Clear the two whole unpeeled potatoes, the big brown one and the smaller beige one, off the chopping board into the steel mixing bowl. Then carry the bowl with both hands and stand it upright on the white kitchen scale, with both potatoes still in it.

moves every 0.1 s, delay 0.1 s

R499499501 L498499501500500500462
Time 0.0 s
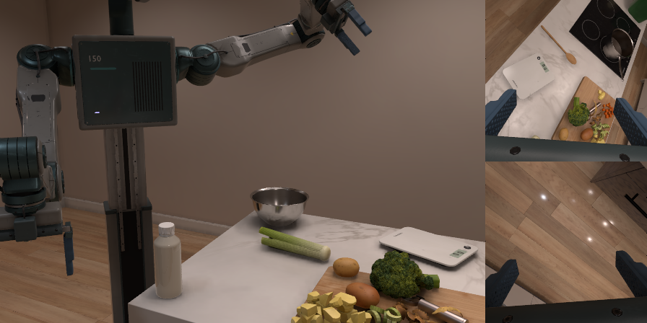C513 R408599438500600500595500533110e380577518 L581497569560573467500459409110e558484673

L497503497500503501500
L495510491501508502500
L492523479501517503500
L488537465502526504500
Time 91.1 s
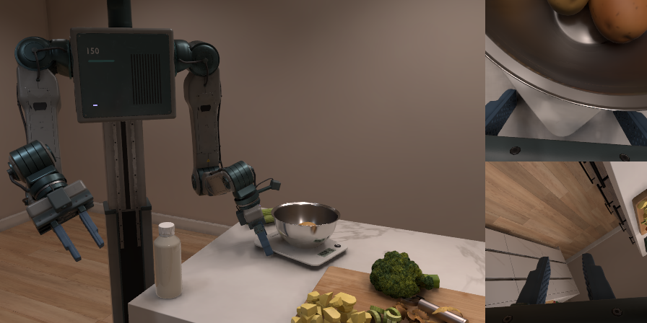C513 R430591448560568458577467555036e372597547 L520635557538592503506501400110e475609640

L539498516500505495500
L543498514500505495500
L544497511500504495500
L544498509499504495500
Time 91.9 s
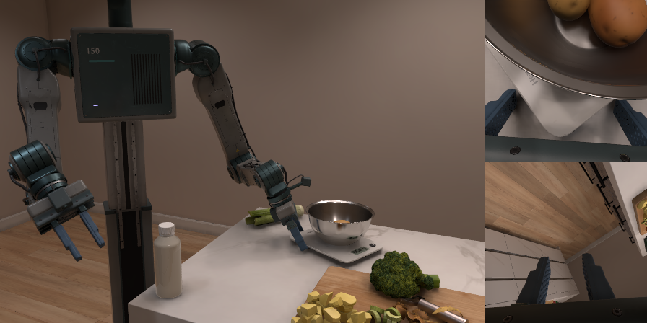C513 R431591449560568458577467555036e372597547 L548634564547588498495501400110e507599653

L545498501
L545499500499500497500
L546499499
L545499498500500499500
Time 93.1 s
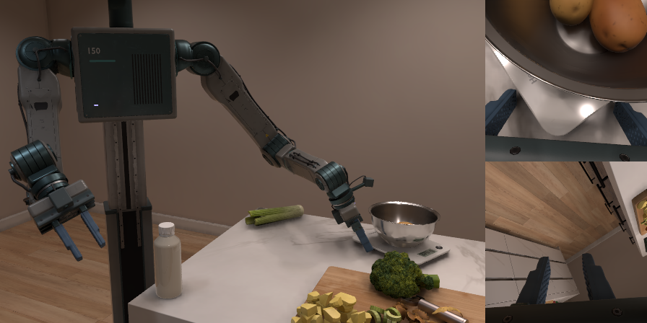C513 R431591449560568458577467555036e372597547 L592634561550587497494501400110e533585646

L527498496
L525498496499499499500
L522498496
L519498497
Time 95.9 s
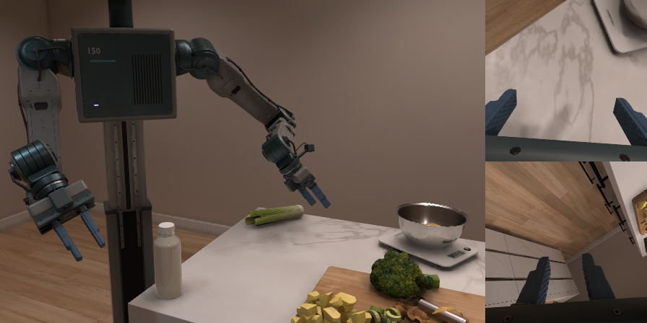C513 R431591449560568458577467555036e372597547 L555614589559580494525475407110e536565682

L436497542509485520500
L440499539511486520500
L453500532510489517500
L466500523508492513500
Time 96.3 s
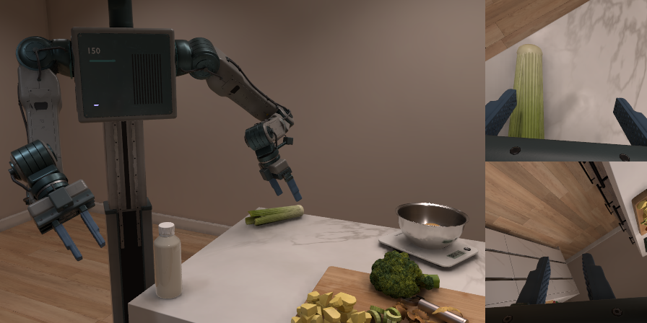C513 R431591449560568458577467555036e372597547 L533613603539591511545492411110e533566685

L481500514
hold
hold
hold
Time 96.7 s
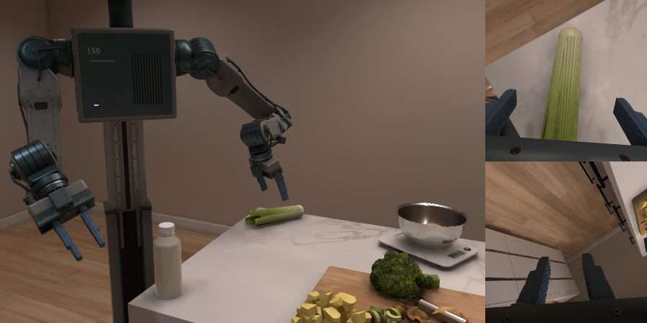C513 R431591449560568458577467555036e372597547 L527614608531593518549500413110e533566685

hold
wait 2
L497499500
hold
hold
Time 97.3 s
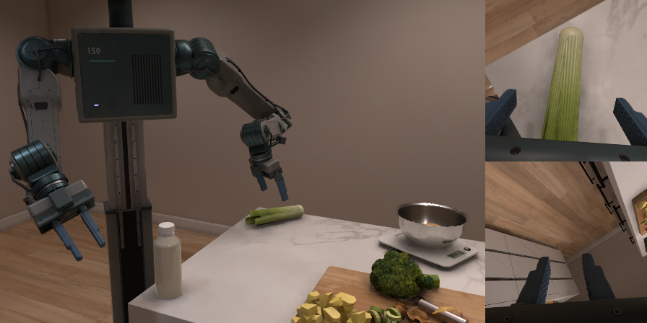C513 R431591449560568458577467555036e372597547 L527614607530594518550501413110e532567685

hold
L500503502500500500465
L501509503
L503518504
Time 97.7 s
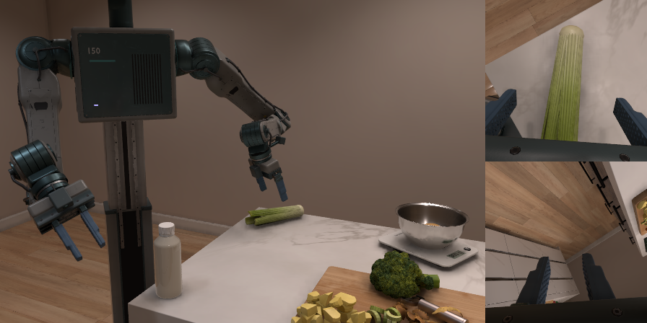C513 R431591449560568458577467555036e372597547 L527614607530594518550501413110e532567685

L503526504
L505532505
L505534506
L505530506
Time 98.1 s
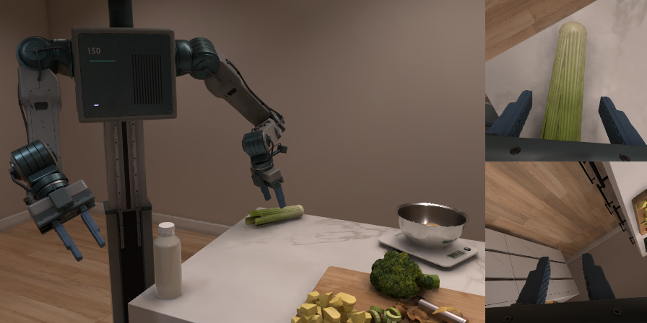C513 R431591449560568458577467555036e372597547 L529624609530594518550501413075e524572689

L505525504
L503517503
L502511502
hold
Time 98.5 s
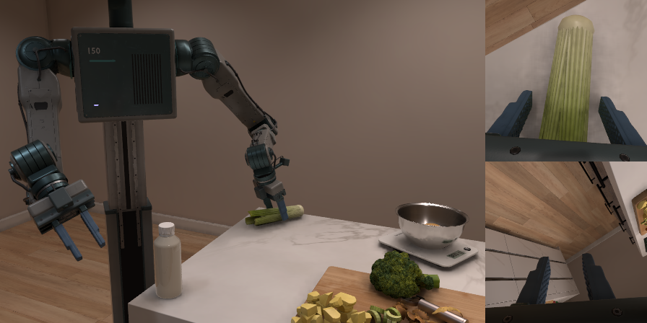C513 R431591449559568458577467555036e372597547 L531633610530594518550501413075e519574690

L499501501500500500500
L499499501
hold
hold
L499499501500500500497
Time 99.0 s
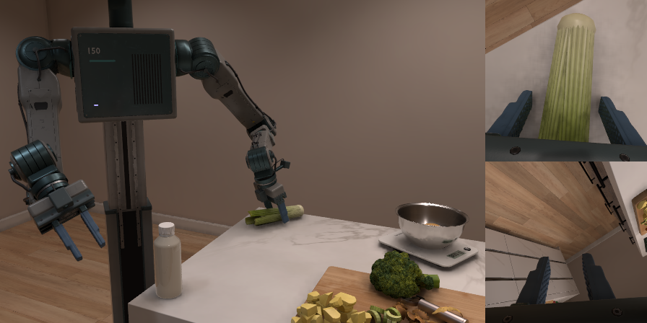C513 R431591449560568458577467555036e372597547 L531634610530594518549501413075e519574690

hold
hold
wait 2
L499498500500500500497
hold
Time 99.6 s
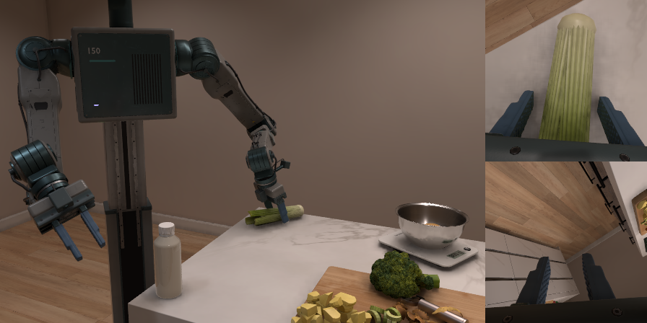C513 R431591449560568458577467555036e372597547 L531634610530594518549501413069e519574690

L499498500500500500497
hold
L498499501500500500497
hold
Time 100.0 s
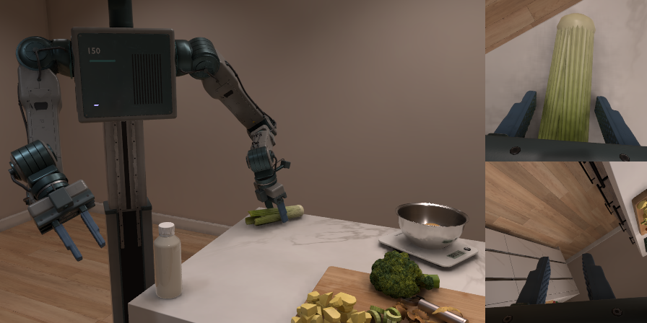C513 R431591449560568458577467555036e372597547 L531634610530594518549501413063e519574690

L499499501500500500497
hold
L499498501500500500497
hold
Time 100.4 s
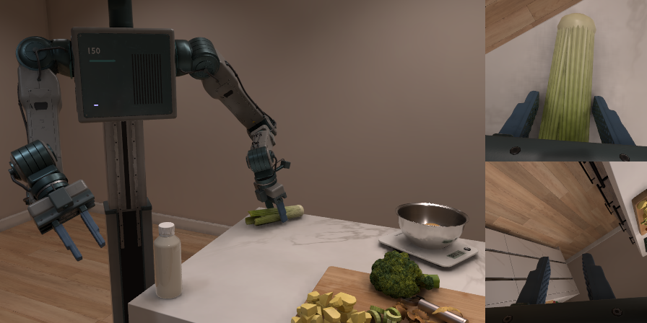C513 R431591449560568458577467555036e372597547 L531634610530594519549501413057e520574690

L499499501500500500497
L499499500
L499499500500500500497
hold
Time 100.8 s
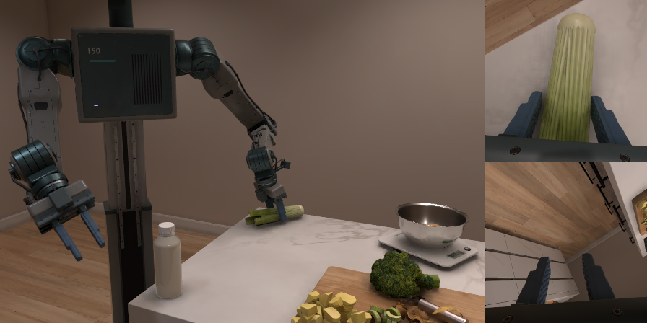C513 R431591449560568458577467555036e372597547 L531634610530594519549502413051e520574690

L499499501500500500497
hold
hold
L499498501500500499497
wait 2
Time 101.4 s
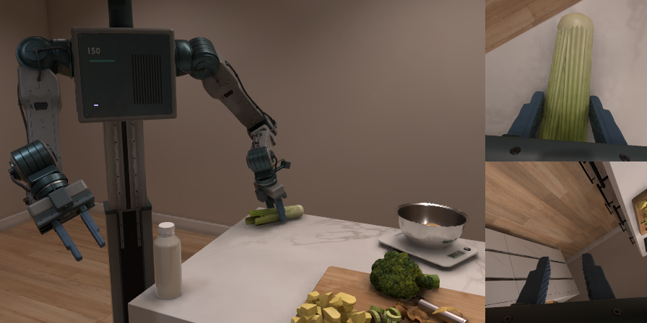C513 R431591449560568458577467555036e372597547 L531634610530594519550501413049e519574690

hold
hold
L498493500
L498487499500501500500
L500476494499504499500
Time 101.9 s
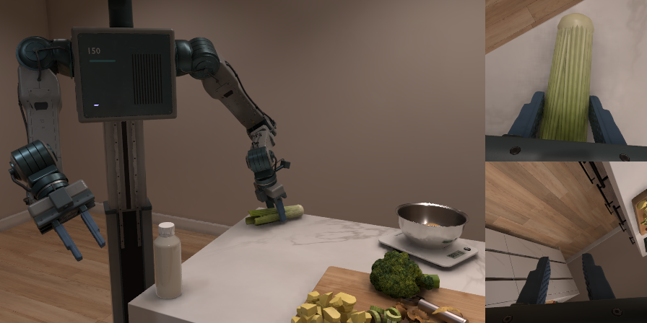C513 R431591449560568458577467555036e372597547 L531633610530594519549501413049e520573690

L502469485498508497500
L505470469497517493500
L508477454496525489500
L509486444497530486500
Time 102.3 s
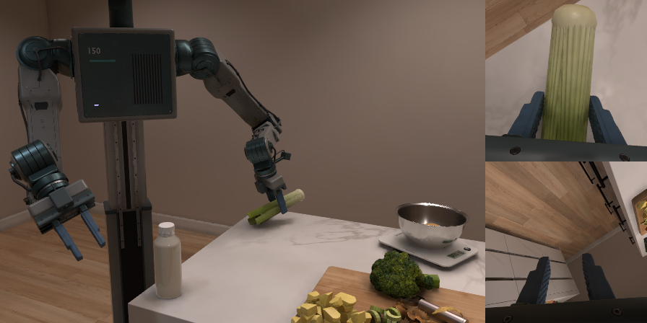C513 R431591449559568458577467555036e372597547 L532624603537592512537497407049e520577685

L510490441499531484500
L511492439503532485500
L513492438507532488500
L514493438510532495500
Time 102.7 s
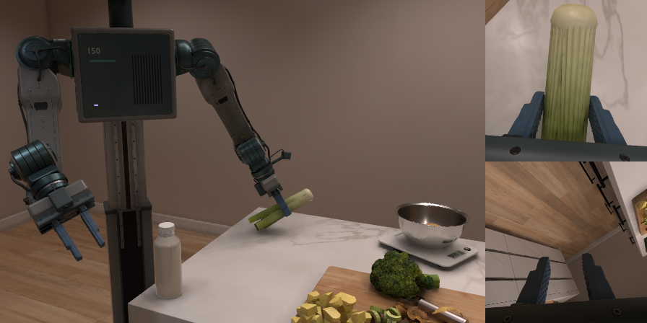C513 R431591449560568458577467555036e372597547 L536621585552586496504493400049e505592676

L512495437512531502500
L506502437510529509500
L499510439507527515500
L495518449503522516500
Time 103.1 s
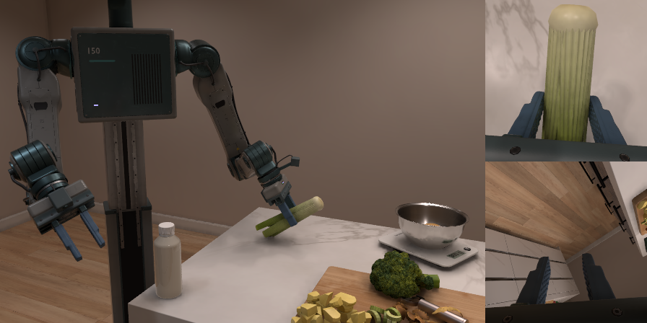C513 R431591449559569458577467555036e372597547 L540621560546588488463506407049e503602649

L494523462500517513500
L495524478499510508500
L497522490499505504500
L498517497
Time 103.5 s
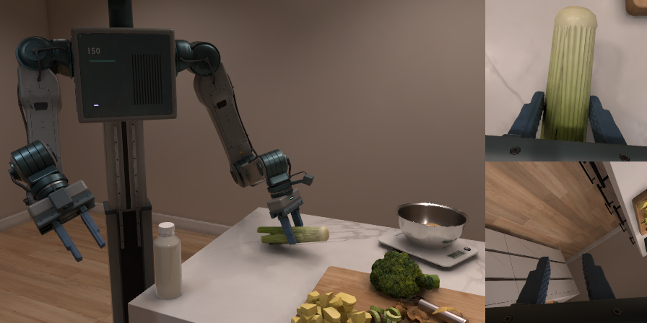C513 R431591449559569458577467555036e372597547 L539629547531593482445502416049e504603642

L498512500
hold
hold
hold
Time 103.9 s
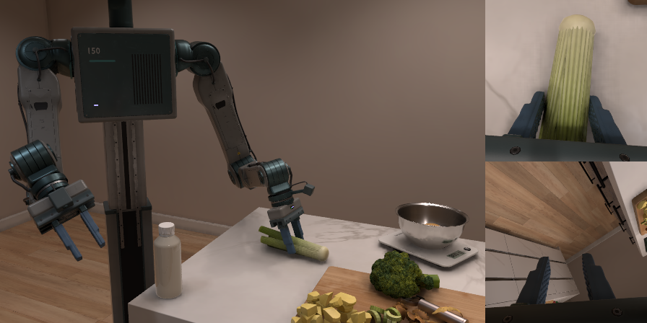C513 R431591449560568458577467555036e372597547 L539634546530594481445501417048e502603642

L499500501500500500527
hold
hold
hold
hold
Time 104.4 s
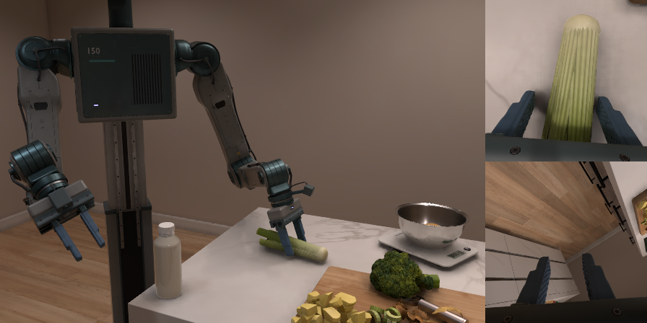C513 R431591449560568458577467555036e372597547 L539634546530594482445501417075e502603642

hold
L499496501
L498492502
L497484503
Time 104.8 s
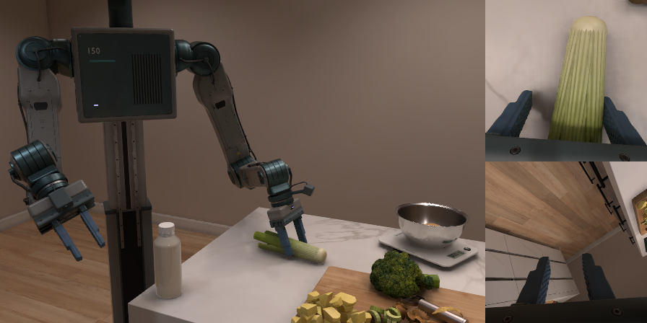C513 R431591449560568458577467555036e372597547 L539634546530594482445501417075e502603643

L495475504
L494468504
L493463505
L493460505499500500500
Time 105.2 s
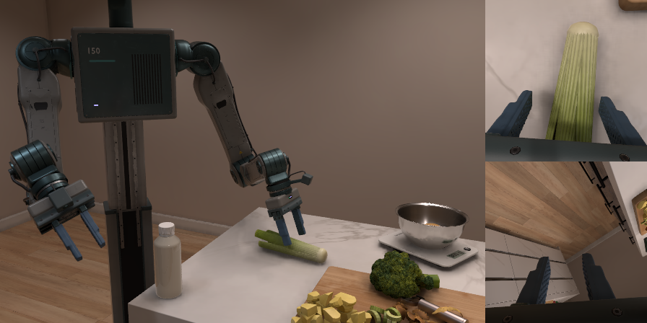C513 R431591449560568458577467555036e372597547 L537623548530594481445501417075e505602642

L493457506498500501500
L493455506497500501500
L493453507496500501500
L494457506495501501500
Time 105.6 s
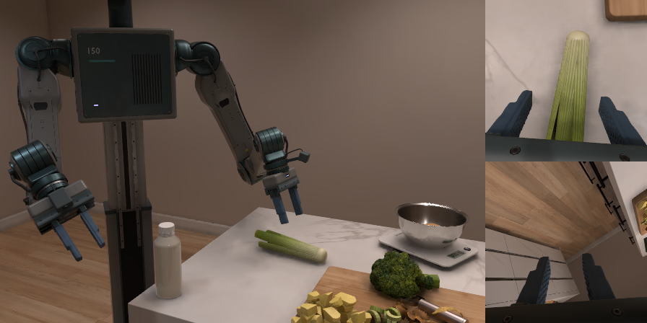C513 R431591449560568458577467555036e372597547 L535608549529593478445497417075e513599642

L495466505496501501500
L497478504
L498489502499500501500
hold
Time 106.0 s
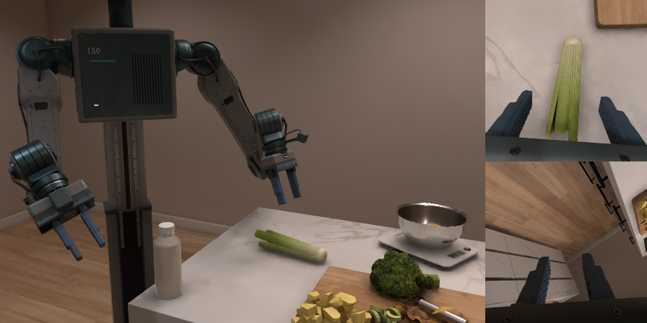C513 R431591449560568458577467555036e372597547 L534599551528593474444494417075e520595643

hold
hold
L499498501
hold
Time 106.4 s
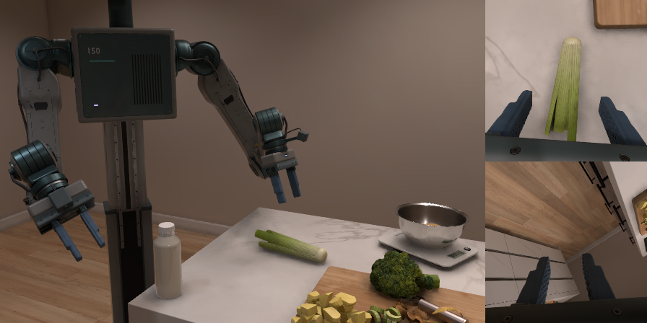C513 R431591449560568458577467555036e372597547 L534599551527593474444493417075e521594643

hold
L499498501
hold
hold
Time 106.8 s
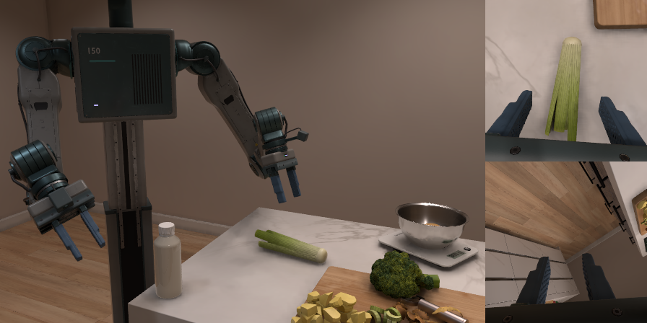C513 R431591449560568458577467555036e372597547 L534599551527593474444493417075e521594643

done
